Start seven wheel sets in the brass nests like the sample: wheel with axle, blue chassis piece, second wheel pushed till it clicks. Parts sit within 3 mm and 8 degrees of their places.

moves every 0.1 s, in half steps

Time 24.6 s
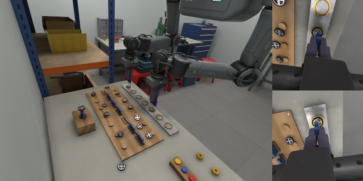C531 R499601450501600500585500553008e569547506 L532601396500600501585499553008e621551388

R500526500 L500526500
R500532500 L502532500
R500532500 L502532500
R500526500 L500524500
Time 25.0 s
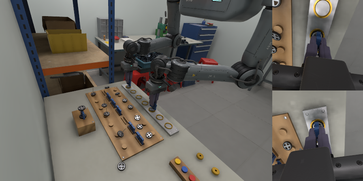C531 R499608450501600500585499553008e570547504 L533608395500600501585499552008e621552385

R500516500500500500510 L498514500500498500510
R500506500 L498506500
hold
hold
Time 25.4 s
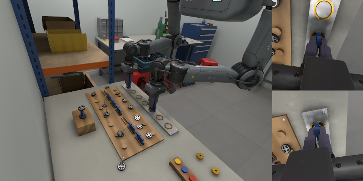C531 R499610450501600500585499553017e571547503 L532610395500600501585499553017e621552384

hold
hold
R500498500
R500488500 L500490500
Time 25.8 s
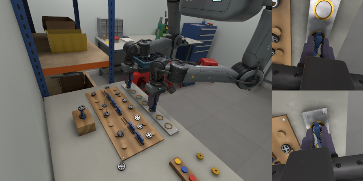C531 R499609450501600500585499553018e571547503 L532610395500600501585499553018e621552384

R500478500 L500480500
R500482502 L500486502
L500496500e506500490
Le507500482
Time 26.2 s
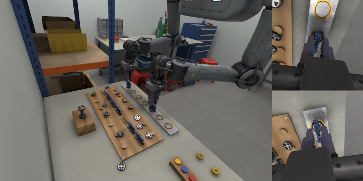C531 R499606450501600500585499553018e570547504 L532607396500600501585499553018e621552384

hold
Le502500486
hold
R498500498500500500522 L500498500500502500522e500500484
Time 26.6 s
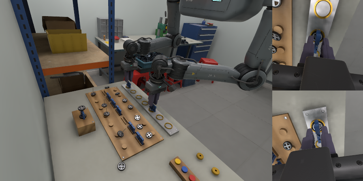C531 R499606450501600500585499553018e570547504 L532607395500600501585499553018e622552381

R488488498 L496486496502504500500e496500492
R472474497 L490472488504504500500
R444476494 L471474475506508502500
R420488490 L455486459510516502500
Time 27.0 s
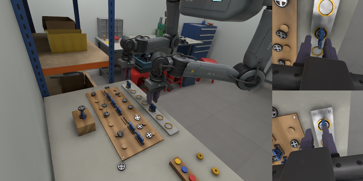C531 R492603449501600500585499553029e565549501 L530603393500600504587498549035e620552383

R408498487 L447496450512520502500
R408504489 L447504450514520504500
R422516492 L455514455512518504500
R438528494 L463524465510516502500
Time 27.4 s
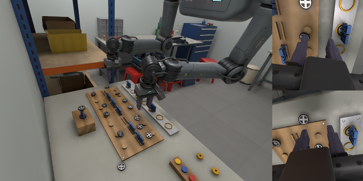C531 R473604447501600500585499553040e551552490 L518604382499599515593495535040e608551392

R456538493 L473528473508512502500
R472542495 L481530481506510502500
R486534500 L490524488504506500500
R492520500 L494516494502502500500
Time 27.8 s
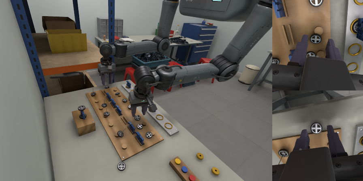C531 R466612446501600500585499553040e546552484 L514610377500598520596494528040e600550393

R496510500 L498508498500502500500
hold
hold
L500500500
R500500500 L500502500
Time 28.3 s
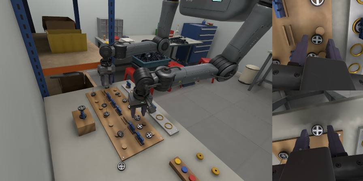C531 R465613446501600500585499553040e546552484 L513611377500598520596494527040e599550393

R500510500498500500500 L500512498
R500524500 L502522498
R500526498 L502524500
R500520500 L502520502
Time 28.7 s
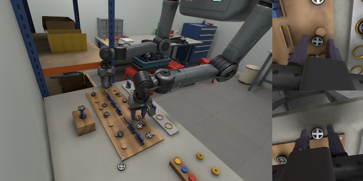C531 R465617446501600499585500553040e547552482 L514615377500598520596494527040e599550392

R498510500 L500512502
hold
R500500500
R500500500500500500460 L500500500502500502460
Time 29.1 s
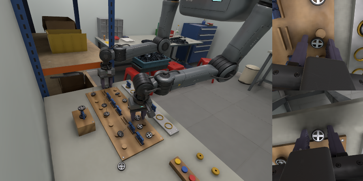C531 R465619446501600499585500553040e547552481 L514616377500598520596494527040e599550392

L500500500
L500500500500500500500
hold
hold
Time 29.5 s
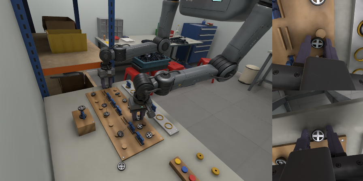C531 R465619446501600499585500553030e547552481 L514616377500598521596495527028e599550393

hold
hold
hold
R500494500 L500494500
R500478500502500502500 L500484500498498500500
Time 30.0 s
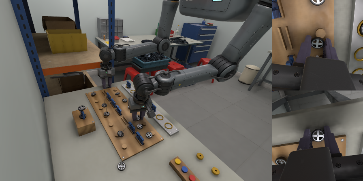C531 R465618446501600499585500553028e547552482 L514616377500598521596495527028e599550393

R504460502504498504500 L502472502496496498500
R510442504506496504500 L508460506492494496500
R522438505510494506500 L514456512486492496500
R534448505512492508500 L523464519484490496500
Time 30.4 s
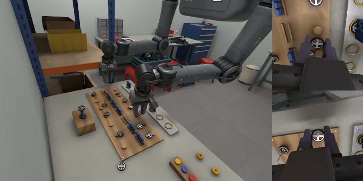C531 R467606446497600504583501555028e546552491 L515608378501599514595495532028e603551390

R554464508512492508500 L533474529484490496500e541508461
R576482510512492510500 L543484539482488495500e542506445
R588494509514490510500 L549492545480486495500e536502437
R584500510514490510500 L549494545480486495500e522500441
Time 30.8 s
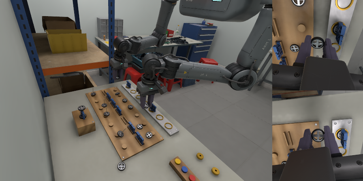C531 R483601448488598514579501561028e544548511 L524603386503600499591497541028e612552379

R572502506512492508500e470474565 L541496537484488496500
R558506506508494506500e475478543 L533498529488492496500
R544506503504496504500 L525498523492494496500
R526506503502498502500 L514498516
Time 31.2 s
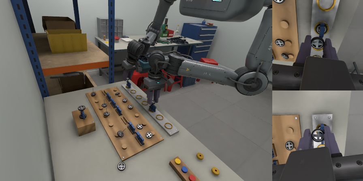C531 R497602450482596520576501565028e537542523 L532603394506599489588500548028e614551370

R514504502502500500500 L506500508498500500500
hold
L500500500500500500500
hold
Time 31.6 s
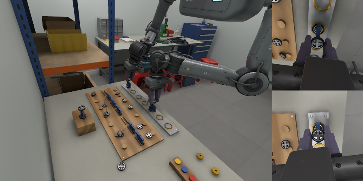C531 R499603450482596521576500565028e537542524 L533603394506599488588500548028e614551369

hold
R500506500 L500504500
R500510500 L500510500
R500512500 L500512500
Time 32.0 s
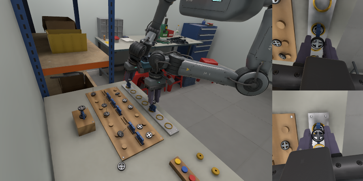C531 R499604450482596521576500565028e537542523 L533604395507599488588500548028e614551370

R500510500 L500512500
R500510500 L502510498
R502514502 L504514498
R502518504 L504518498
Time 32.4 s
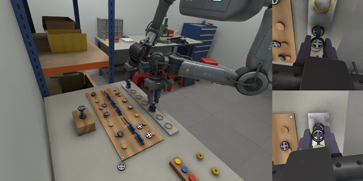C531 R498605450482596521576500565028e537542523 L533605395506599488588500548028e614551370

R502520506 L506522498
R502520506
hold
hold
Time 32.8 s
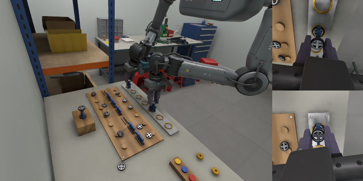C531 R498605450482596520576501565028e537542523 L533605395506599488588500548028e615551370

hold
L504510498
L502502500500500500510
L502500500500500500508
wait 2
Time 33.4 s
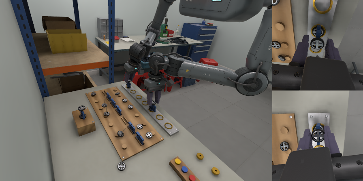C531 R498605450482596520576501565028e537542523 L533605395506599488588500548038e614551370

L502498500502500500500
L500494500504500502500
L500490502508500504500
L502488502512500506500
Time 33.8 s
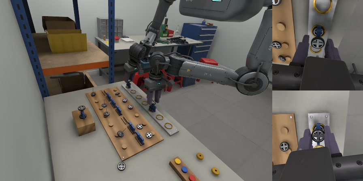C531 R498606450482596520576501565028e537542523 L533604395505600492588500548036e616551372

L502490500514500508500
L502492500510500506500
L502494500506500504500
hold
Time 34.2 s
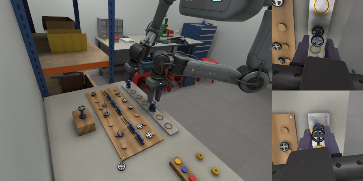C531 R498606450482596520576501565028e537542523 L533602395500600500588500548036e621552377

hold
hold
hold
hold
L504500500
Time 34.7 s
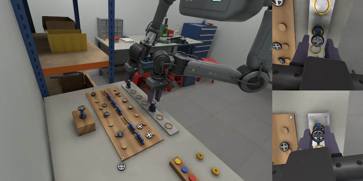C531 R498606450482596520576501565028e537542523 L533602395500600500588500548036e621552377

hold
hold
hold
L502500500500500500464
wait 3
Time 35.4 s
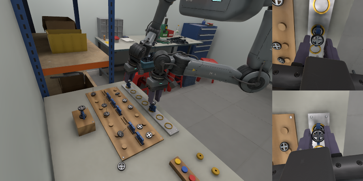C531 R498606450482596520576501565028e537542523 L533602395500600500588500548025e622552377

hold
hold
hold
hold
L502502500
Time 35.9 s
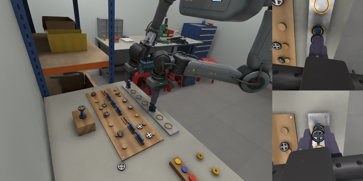C531 R498606450482596520576501565028e537542523 L533602395500600500588500548000e622552377

L502506500
L502508500
L502506500
L502508500
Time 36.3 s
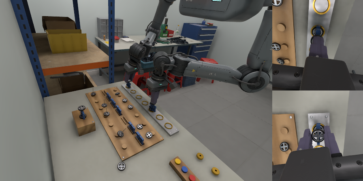C531 R498606450482596520576501565028e537542523 L533603395500600500588500548000e622552377

L504512500
L506516500
L506522500
L508526500
hold
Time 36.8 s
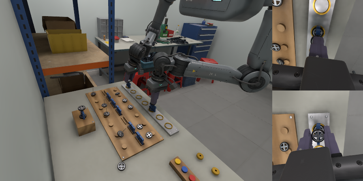C531 R498606450482596521576500565028e537542523 L533604395500600500588500548000e622551378

hold
hold
R504512504 L506516500
R502508502 L504510500
R502504500 L504504500
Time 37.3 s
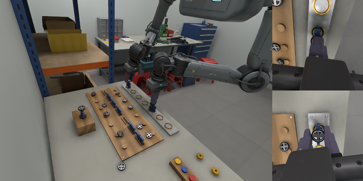C531 R498606450482596521576500565028e537542523 L533604395500600500588500548000e622552377

R502500500500500500510 L502498500
L500496500
hold
R500500500 L500500500
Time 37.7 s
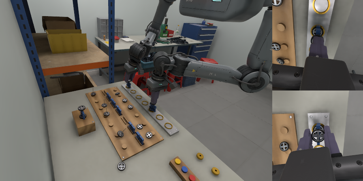C531 R498605450482596521576500565029e537542523 L533603395500600500588500548000e622552377

hold
hold
R500498500 L500500500500500500516
R500488500 L498494498
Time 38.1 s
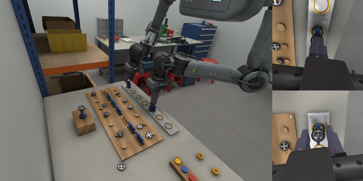C531 R499605450482596521576500565038e537542523 L533603394500600500588500548000e622552377

R496476498500500500478 L494488492500500502500
R478472487498502498500 L481488475500504508500
R459476475496504496500 L469492455498508512500
R437486460492506494500 L456496435497514518500
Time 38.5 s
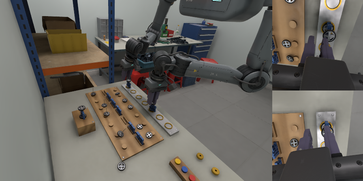C531 R492599446485597519577500563021e538544519 L528601387493600499590506544016e622552378

R419496450490506492500 L446498426497518526500
R412500447488508492500 L444498424495518528500
R412500447488508492500 L444498424495520530500
R410500447488508492500 L442498424495520530500
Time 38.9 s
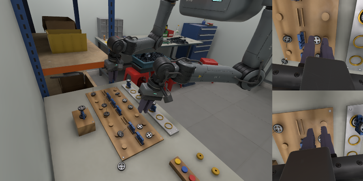C531 R473599434492599510581500558016e538550498 L516600370472596499592527529016e621552383

R412502449488508492500 L444500428495518528500
R419502452488508492500 L450502431495516526500e461498547
R427502456490506494500 L458506441497514522500e457496537
R441504466494504496500 L469512459498510516500e464496517
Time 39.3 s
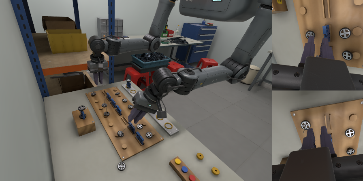C531 R455600424499600502584500554016e530550477 L505601356455589501588544518016e613551393

R455506473496504498500 L477514467498508510500e474498503
R471506483496502500500 L485512478498504506500e484500496
R484506490 L492508488498502504500
R492504496500500500500 L498504496
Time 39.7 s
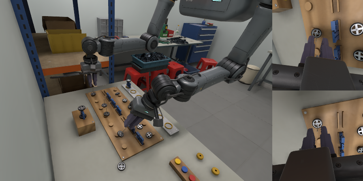C531 R450601421500600500585500553016e525547470 L502604352451587501587548514016e608551393

hold
hold
hold
hold
hold
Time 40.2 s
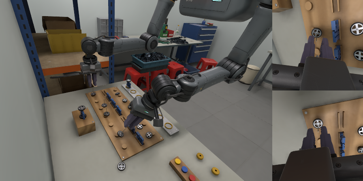C531 R449601420500600500585500553016e525547470 L502603352451587501587548514016e608551393

L498500500
hold
L498500498
hold
L500500500
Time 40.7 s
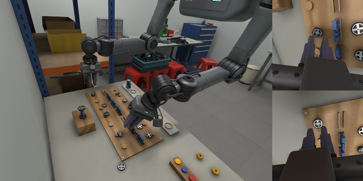C531 R449601420500600500585500553016e525547470 L502603351451587501587548514016e608551393

hold
R500504500 L498504500
R500514500 L494512500
R500520500 L490518500
R502524500 L490520500
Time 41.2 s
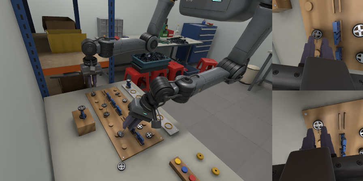C531 R449604420500600500585500553016e525547470 L501606352451587501587548514016e607551391

R500520500 L490516500
R500514500 L494510500
R500508500498500500484 L496506500500500502484
hold
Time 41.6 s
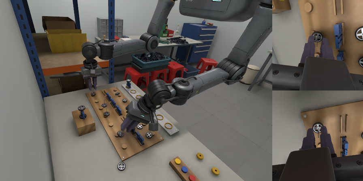C531 R449607420500600500585500553016e525547469 L499608352451587501586549514016e607551390

hold
hold
hold
hold
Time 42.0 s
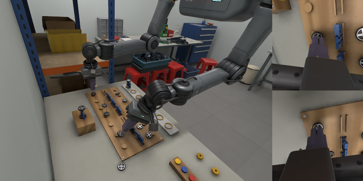C531 R450607420500600500585501553001e526547469 L499608352450587501586549514001e607551390

R502496500 L500492500500500498500
R506488502 L502480500500498498500
R526484507 L506464504502494494500
R556488516 L518454511504490488500
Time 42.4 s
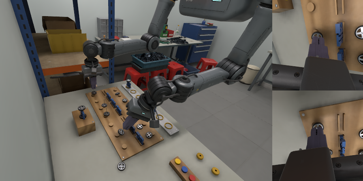C531 R452605421499600499585501553001e528548471 L500604352453588501587547516001e607551391

R581496524 L537460525504486484500
R595500527 L559482540503484480500
R603500529 L574498552505480476500
R603498527 L584502562507474472500
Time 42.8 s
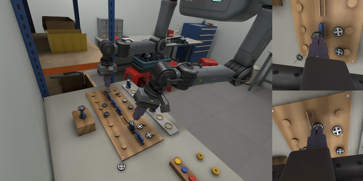C531 R472604427499600499585501553001e542552484 L512598360466594498590533529001e616552388

R601498527 L586502564507472470500
R597500527502498498500 L586504562505474470500
R589500525 L580506558505478472500
R577500520 L567510550505482478500
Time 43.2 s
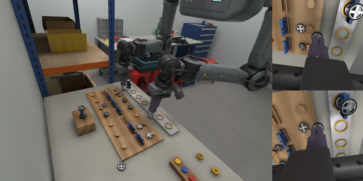C531 R494603433500600500584500554001e554551499 L531599374488599498587511548001e627551380

R562500516 L551512541503486482500
R550500515500500500500 L539516531504488486500
R536498509 L527516519504492492500
R522498507 L516514512502496494500
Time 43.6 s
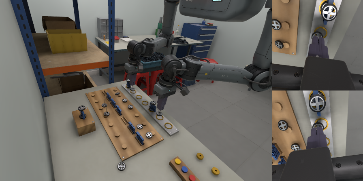C531 R506603436500600500584500554001e559548508 L540602381499600500583501556001e631550379

R510500504 L508508506
R502500500
hold
hold
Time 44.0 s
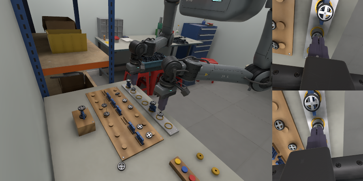C531 R507603437500600500584500554001e559548509 L541603382500600500583500556001e631550379

R500514500 L500514500
R500524500 L500526500
R500522500 L500522500
R500516500500500500511 L500516500500500500511
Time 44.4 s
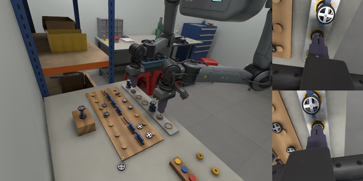C531 R507607436500600500584500554001e561548508 L541608382500600500583500556001e631550380

R500508500
hold
hold
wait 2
R500498500 L500498500
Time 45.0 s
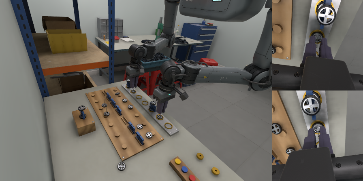C531 R507608437500600500584500554012e561548507 L541608382500600500583500556012e631550380

R500488500 L500488500
R498478498500500500508 L498478498500500500508
R488476492 L488476492
R476480485e489506480 L476482485
